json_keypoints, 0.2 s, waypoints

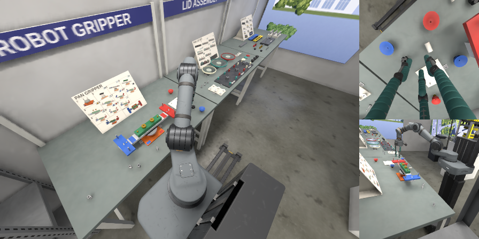R 468 -482 99, 0 0 -100, -16 99 1, 42. Base. Camera -7 112 793, 44 -46 -77, -73 -69 0
{"arm": {"points": [468.3, -482.5, 218.8, 472.7, -512.5, 98.7, 462.7, -451.4, 99.0]}, "base": [0.0, 0.0, 0.000]}

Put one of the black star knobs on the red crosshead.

{"arm": {"points": [459.4, -515.4, 198.4, 464.7, -546.6, 78.6, 452.8, -485.9, 78.2]}, "base": [0.0, 0.2, 0.000]}
